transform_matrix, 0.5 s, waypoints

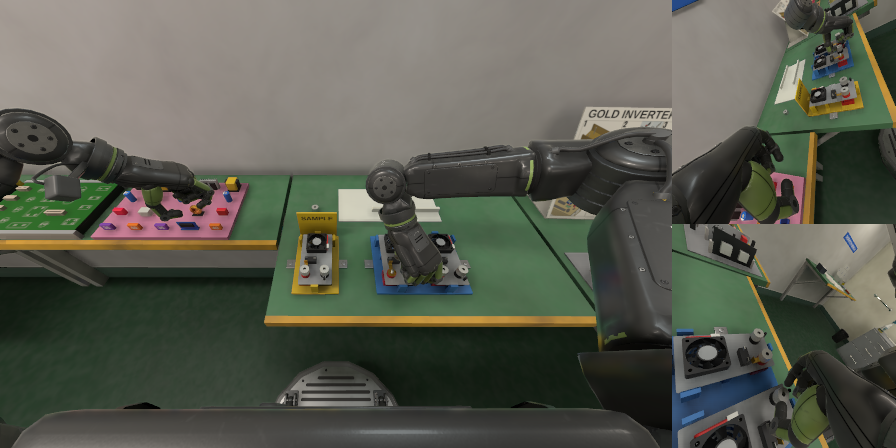R 336 -166 47, 0 0 -100, -77 -64 0, 12, tips 17 28 107, 17 66 108, 6 43 74, -10 41 66, -21 39 59. L 421 304 147, 0 0 -100, -57 82 0, 15, tips 17 -26 106, 17 -68 108, 6 -44 74, -10 -40 66, -21 -39 60. Base. Head 0 50. Camera 99 1 494, 64 0 -77, 0 -100 0
right matrix: 0.638 -0.770 0.003 0.336 -0.770 -0.638 -0.001 -0.166 0.002 -0.002 -1.000 0.047; gripper: 0.012; thumb: 0.017 0.028 0.107; index: 0.017 0.066 0.108; middle: 0.006 0.043 0.074; ring: -0.010 0.041 0.066; little: -0.021 0.039 0.059
left matrix: -0.821 -0.571 -0.005 0.421 -0.571 0.821 -0.001 0.304 0.005 0.002 -1.000 0.147; gripper: 0.015; thumb: 0.017 -0.026 0.106; index: 0.017 -0.068 0.108; middle: 0.006 -0.044 0.074; ring: -0.010 -0.040 0.066; little: -0.021 -0.039 0.060
base: 0.000 0.000 0.000
head: -0.002 0.873

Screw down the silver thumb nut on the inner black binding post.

right matrix: 0.896 -0.444 0.004 0.335 -0.444 -0.896 -0.003 -0.168 0.004 0.001 -1.000 0.049; thumb: 0.018 0.027 0.107; middle: 0.006 0.044 0.073; little: -0.021 0.039 0.060
left matrix: -0.821 -0.571 -0.003 0.421 -0.571 0.821 -0.002 0.303 0.004 0.000 -1.000 0.148; little: -0.021 -0.039 0.059
